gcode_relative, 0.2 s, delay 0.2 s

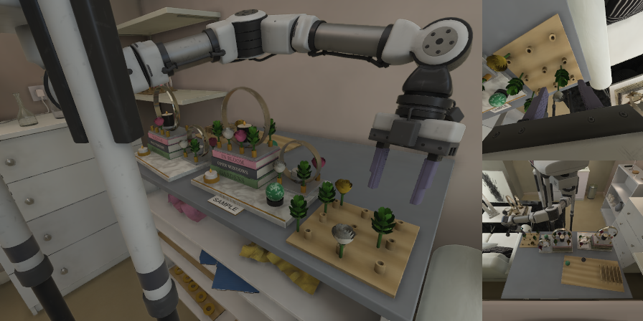R 271 -553 129, -20 17 -96, -65 -76 0, 57. Base. Camera -133 -405 351, 88 26 -39, 25 -96 -7

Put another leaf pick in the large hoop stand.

G91 G1 X-2.9 Y2.7 Z-14.4
